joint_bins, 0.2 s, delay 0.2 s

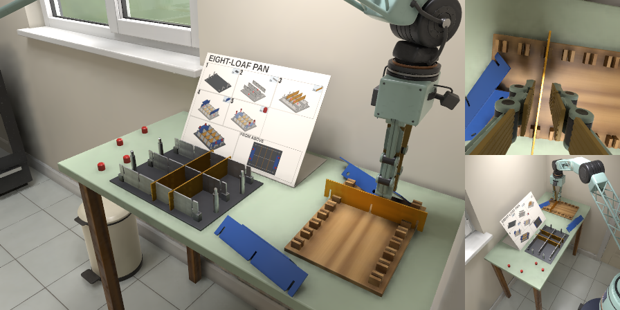R joints 37 61 55 0 63 52, 854 -622 101, 0 0 -100, -100 -3 0, 24. Torso joints 150. Base. Camera 106 -791 542, 69 55 -47, 62 -78 -1

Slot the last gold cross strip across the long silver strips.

128 130 129 128 125 128 35 128 128 128 128
